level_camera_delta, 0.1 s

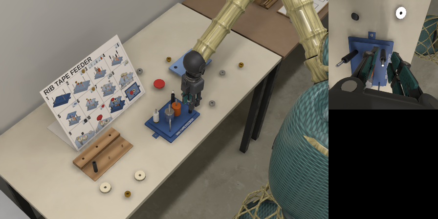R 118 1388 1157, 0 100 0, 63 0 -77, 32. Base. Camera 1486, 0 78 63, 100 0 0

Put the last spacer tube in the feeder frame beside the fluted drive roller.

R497465498500500500500 B500500500
